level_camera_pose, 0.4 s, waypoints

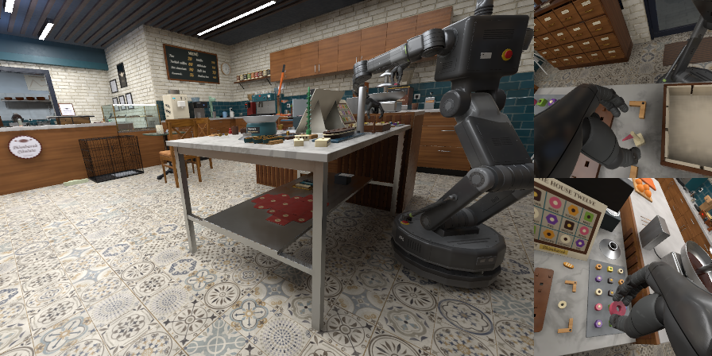R 937 -179 1767, 0 100 0, -39 0 92, 17, tips 15 27 125, 24 59 126, 6 61 125, -10 43 56, -22 42 51. L 748 49 1645, -3 97 -24, -99 0 14, 57, tips 15 -11 124, 24 -82 125, 6 -83 125, -10 -40 67, -21 -39 60. Base. Camera 934, -1 27 96, 100 4 0
R734455692500600500461500592017t500500500i500500500m500500500r500500500l500500500 L687512661497597476401500514057t500500500i500500500m500500500r500500500l500500500 B500500500

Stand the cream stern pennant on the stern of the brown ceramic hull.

R734455692500600500461500592002t501512497i499493498m500495498 L687514661496597476401500514045t500498500i500502500m500503500r500500499l500500498
